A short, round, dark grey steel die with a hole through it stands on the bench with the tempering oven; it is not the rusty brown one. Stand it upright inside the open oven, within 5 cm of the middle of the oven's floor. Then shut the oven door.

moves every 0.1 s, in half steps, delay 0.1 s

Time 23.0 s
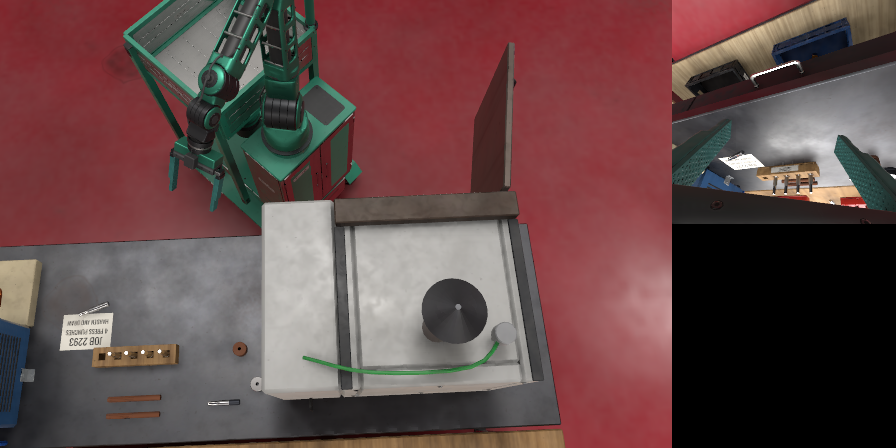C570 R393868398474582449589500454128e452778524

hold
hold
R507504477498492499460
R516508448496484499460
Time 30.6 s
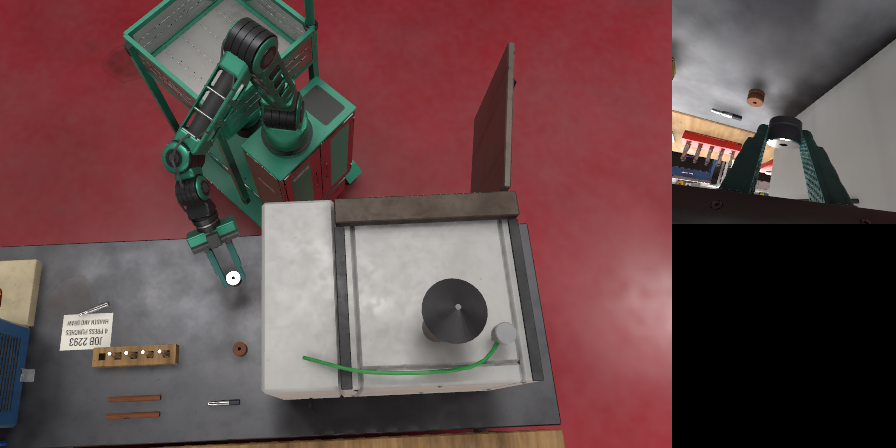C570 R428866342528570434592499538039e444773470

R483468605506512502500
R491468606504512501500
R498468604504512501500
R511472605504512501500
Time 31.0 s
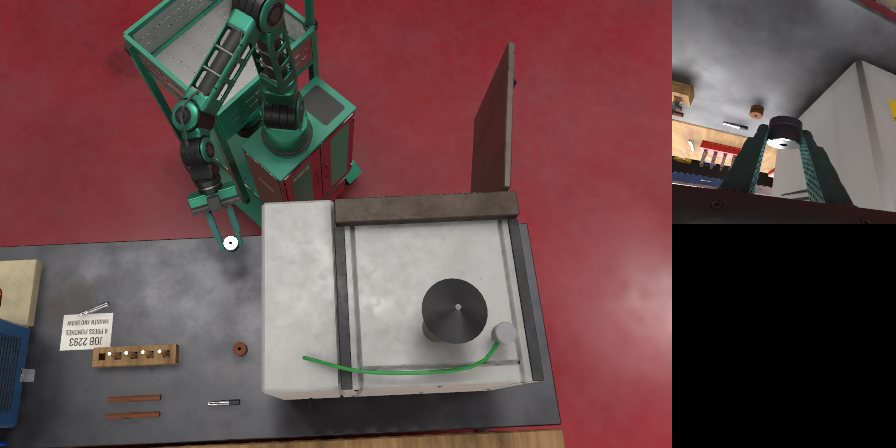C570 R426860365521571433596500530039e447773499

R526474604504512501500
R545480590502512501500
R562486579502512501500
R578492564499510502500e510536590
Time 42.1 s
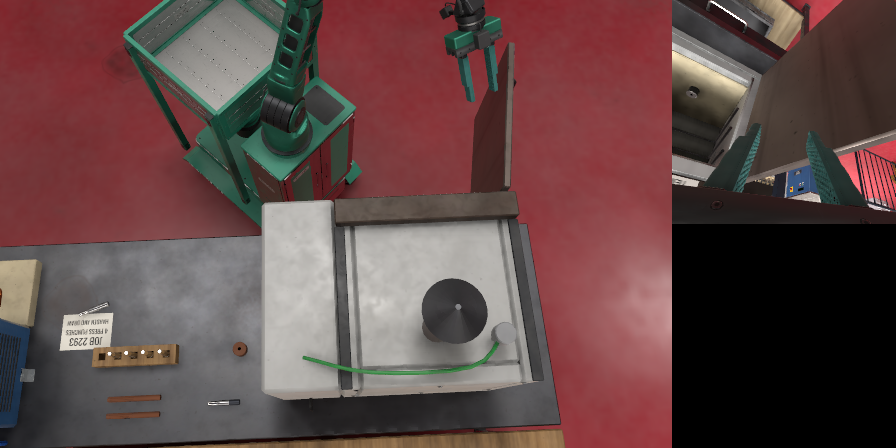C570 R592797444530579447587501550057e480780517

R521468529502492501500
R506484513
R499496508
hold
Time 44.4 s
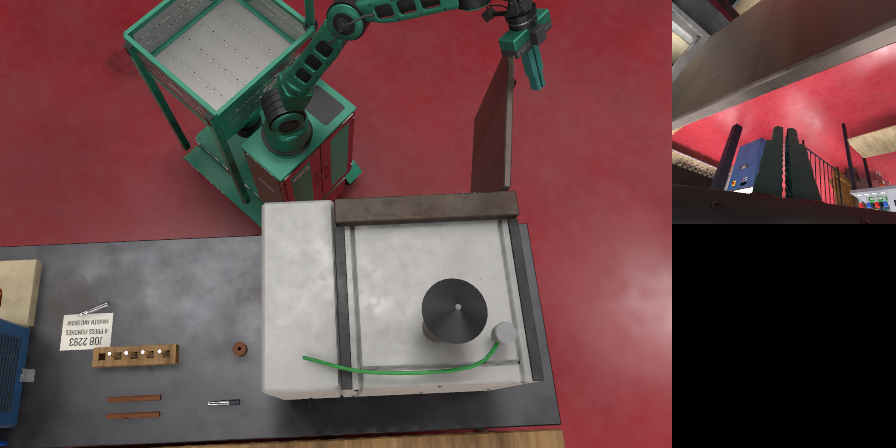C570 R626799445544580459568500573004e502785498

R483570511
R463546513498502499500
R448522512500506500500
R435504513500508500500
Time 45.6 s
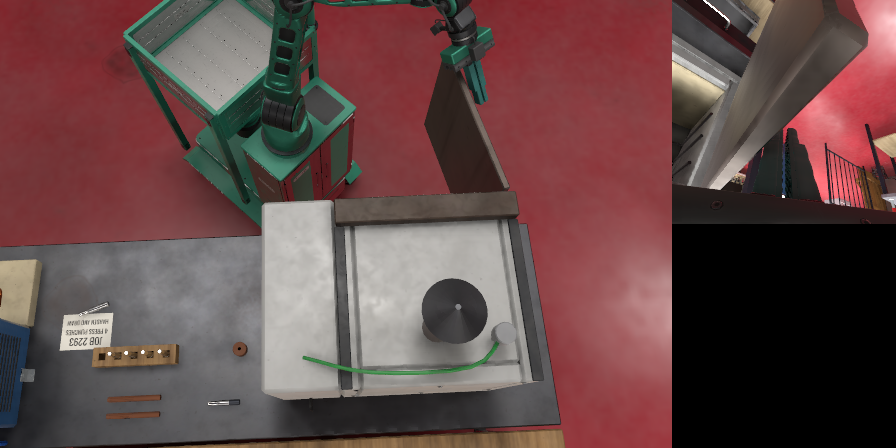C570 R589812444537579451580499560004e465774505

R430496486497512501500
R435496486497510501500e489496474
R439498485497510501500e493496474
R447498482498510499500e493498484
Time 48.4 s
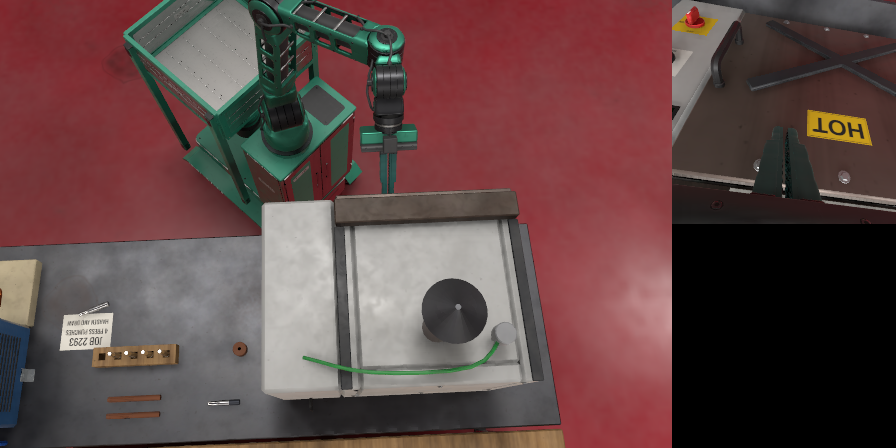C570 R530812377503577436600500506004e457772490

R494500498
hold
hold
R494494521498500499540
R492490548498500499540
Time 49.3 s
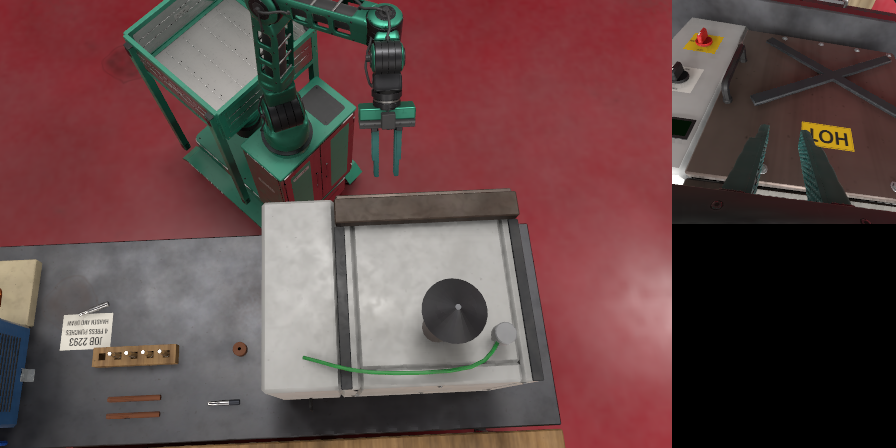C570 R528808396504576436600500505044e452773502

R493488564502500501540
R495492547502500501540
R496498522500500500540
R496500509500500500540
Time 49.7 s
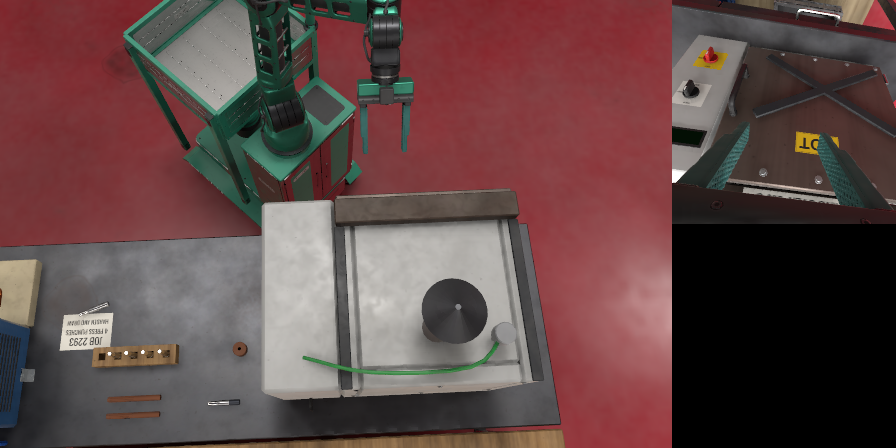C570 R528806406504576436600500506111e450774507

R496500500502500501517
hold
hold
hold
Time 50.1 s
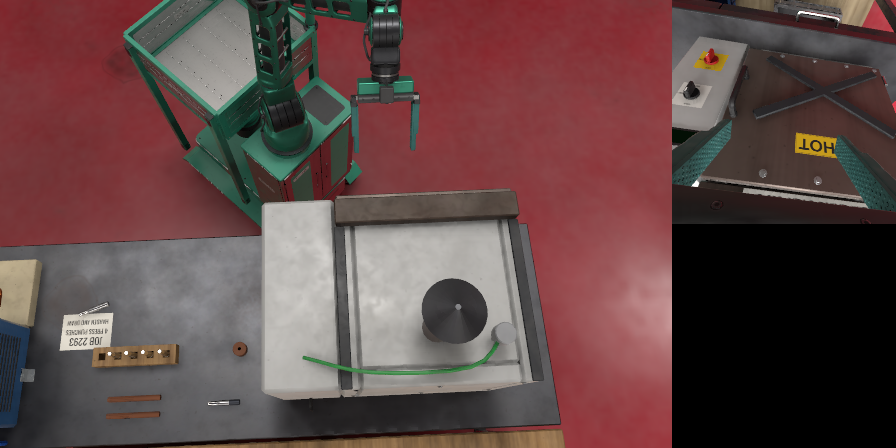C570 R528806406504577436600500506128e450774507

hold
hold
hold
hold
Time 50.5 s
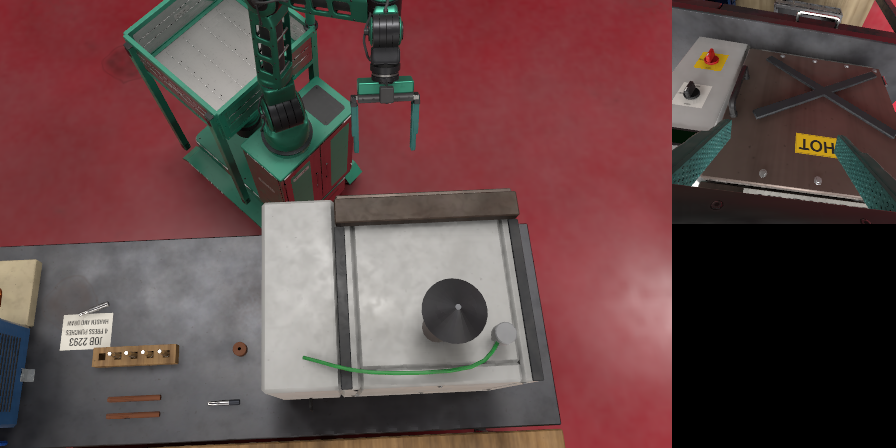C570 R528806406504577436600500506128e450774507

hold
hold
hold
hold
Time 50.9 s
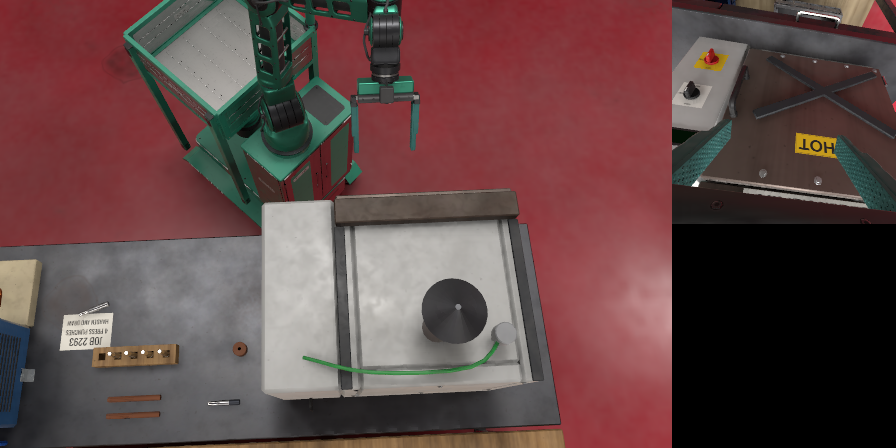C570 R528806406504577436600500506128e450774507

done
